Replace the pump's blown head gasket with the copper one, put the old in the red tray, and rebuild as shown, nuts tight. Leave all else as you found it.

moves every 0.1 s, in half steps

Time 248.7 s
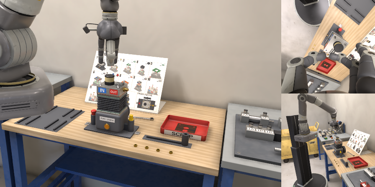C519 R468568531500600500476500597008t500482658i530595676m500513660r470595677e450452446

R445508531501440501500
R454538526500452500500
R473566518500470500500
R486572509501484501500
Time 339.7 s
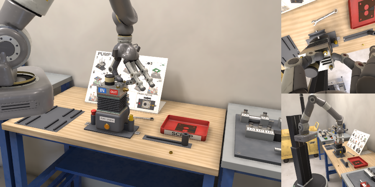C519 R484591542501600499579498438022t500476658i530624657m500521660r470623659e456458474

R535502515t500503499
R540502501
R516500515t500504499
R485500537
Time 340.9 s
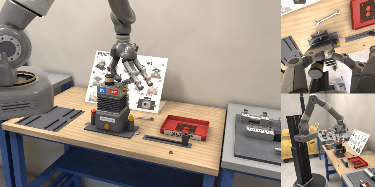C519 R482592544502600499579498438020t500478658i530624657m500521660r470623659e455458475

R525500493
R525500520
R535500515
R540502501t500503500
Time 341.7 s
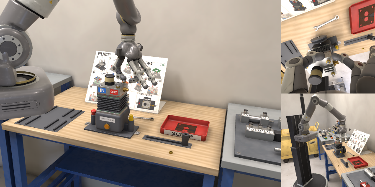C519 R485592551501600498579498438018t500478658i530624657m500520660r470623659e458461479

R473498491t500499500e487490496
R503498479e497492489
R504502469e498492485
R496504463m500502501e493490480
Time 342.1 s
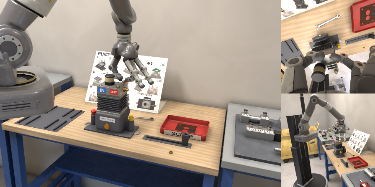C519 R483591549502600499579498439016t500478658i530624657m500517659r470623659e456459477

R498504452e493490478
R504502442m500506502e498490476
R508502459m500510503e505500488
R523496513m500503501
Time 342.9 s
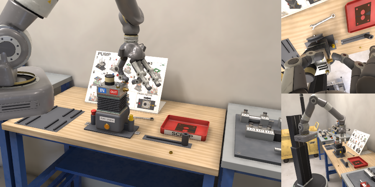C519 R490592546501600499579498438020t500477658i530624657m500520660r470623659e459461476

R455502540t500502500
R446500518
R473498491t500499500
R503498479
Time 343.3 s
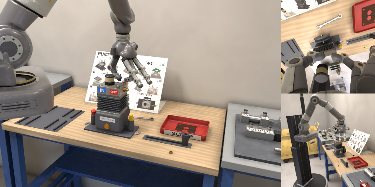C519 R482591551502600499579498439017t500478658i530624657m500519660r470623659e456460479

R504504469
R495504461m500504502
R498504452m500506503e499490475
R506504443m500509504e503492473
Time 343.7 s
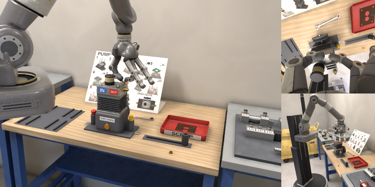C519 R484591548503600500580498440012t500478658i530624657m500513657r470623659e456459476

R509504457m500511505e506500487
R522496506m500503501e512510505
R536502517m500499499e519514506
R541504505t500503499
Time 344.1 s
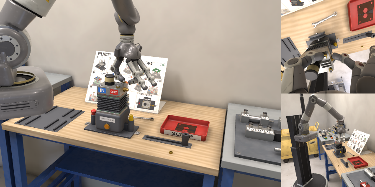C519 R487592545501600498579498439023t500475658i530624657m500522661r470623659e458460475

R518500513m500498499
R486502536t500504499
R458502537
R447500517t500501500
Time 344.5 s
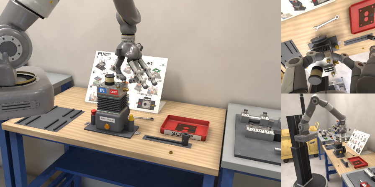C519 R485592551501600498579498438019t500478658i530624657m500520660r470623659e458461479

R473496491t500499500
R505498480t500499500
R504504469
R496504466m500503502
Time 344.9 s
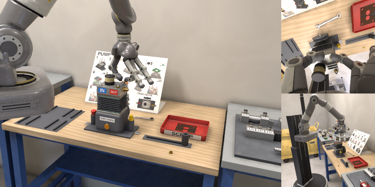C519 R483591549502600499579498439015t500478658i530624657m500515658r470623659e456459477

R496504466m500506503
R501504469m500508504
R501502469m500510505
Rm500511505
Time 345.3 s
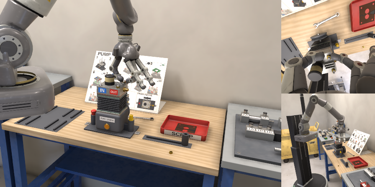C519 R484592545501600498579498439019t500478658i530624657m500520661r470623659e456459476

Rm500502500
Rm500498499
Rm500497498
hold
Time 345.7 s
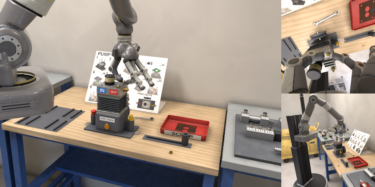C519 R484592545501600499579498438021t500477658i530624657m500521661r470623659e455459475

hold
Rm500499500
R501500499
hold
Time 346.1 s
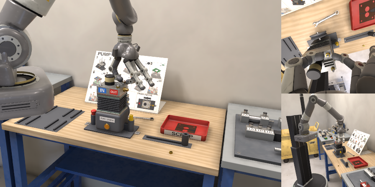C519 R484592545501600499579498438020t500477658i530624657m500520660r470623659e456459475

hold
hold
R502500486
R505500474e499496483
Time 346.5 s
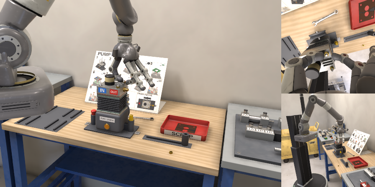C519 R484592543501600499579498438020t500477658i530624657m500520660r470623659e455458475

R511500497e510504495
R523500519e517514511
R536502517t500503500e520514508
R537504501
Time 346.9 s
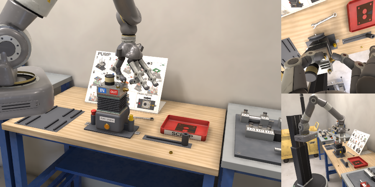C519 R489592545501600499579498438022t500475659i530624657m500520660r470623659e458460475

R515500513t500504499
R485502537t500504499
R456502539t500502499
R446500518t500499500
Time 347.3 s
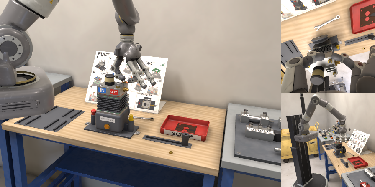C519 R484592551501600498579498438018t500479658i530624657m500520660r470623659e458461479

R471496493t500499500
R503498479
R504504469
R496504463m500503502
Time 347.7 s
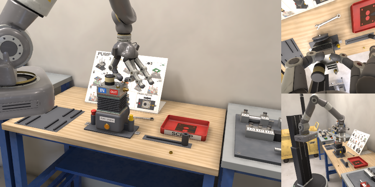C519 R483591549502600500579498439014t500478658i530624657m500515658r470623659e456459477

R498502452500502503500m500506503
R506502443500502506500
R510504460m500510504e516504479
R523498510501502501500m500503501
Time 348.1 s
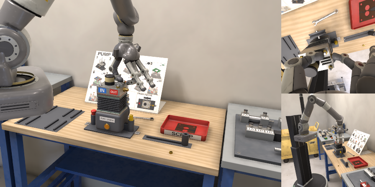C519 R484591542500600500579500439023t500476659i530624657m500522661r470623659e457459473

R536502520m500499500
R541502505t500503499m500498499
R518500516
R489500542
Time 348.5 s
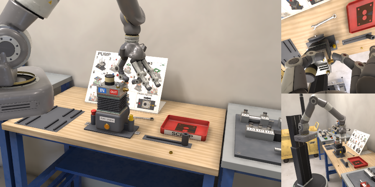C519 R490592547499600500579500438020t500478658i530624657m500521660r470623659e460462475

R462502539
R452500508t500500501
R471498481t500499500
R495498476
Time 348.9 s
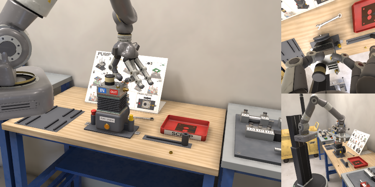C519 R483591549500600500579500438019t500478658i530624657m500520660r470623659e457460477

R496504475
R490504469
R498500463m500498500
R516500468
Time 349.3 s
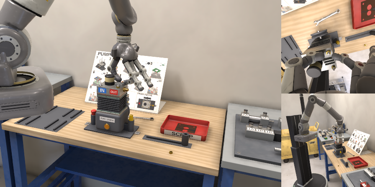C519 R483592543500600500579500438020t500477658i530624657m500520660r470623659e456458474

R525500496
R525500520
R535500515t500502500e524516503
R538502503t500503500
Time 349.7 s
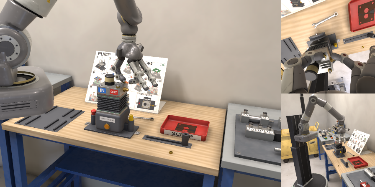C519 R488591545499600500579500438023t500474659i530624657m500520660r470623659e459460474

R521502519t500505499
R491502543t500506498
R461500537t500502499
R449500508
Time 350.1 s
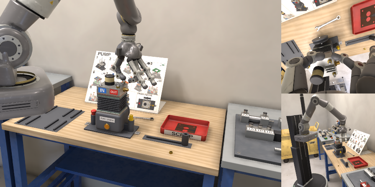C519 R485592551499600499579500438018t500479658i530624657m500520660r470623659e460462478

R471498484t500499500
R498498476
R497504473m500501500
R490504469
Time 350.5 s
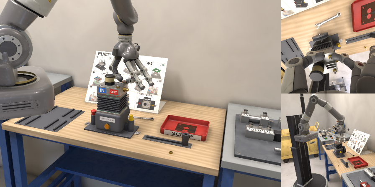C519 R483592547500600499579500438020t500478658i530624657m500521660r470623659e457459476

R497500462
R516498468
R525500496
R525502520
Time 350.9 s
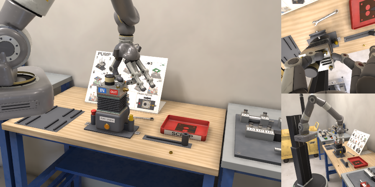C519 R485591543499600500579500438022t500476659i530624657m500521660r470623659e456458473

R535502515e524516503
R538502503t500503499
R521502519
R491502543t500505498
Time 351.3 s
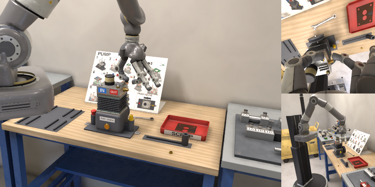C519 R490592547499600500578501438020t500477658i530624657m500521660r470623658e460462475

R461500537t500502499
R449500508
R472498483t500499500
R498498476
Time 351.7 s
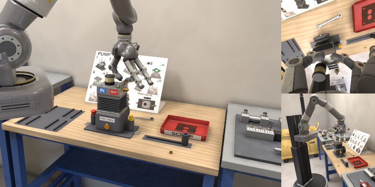C519 R483591549500600500579500438019t500478657i530624657m500520659r470623658e457460477

R499502475
R490502472m500500501
R496500480499500499500
R510500492498500496500
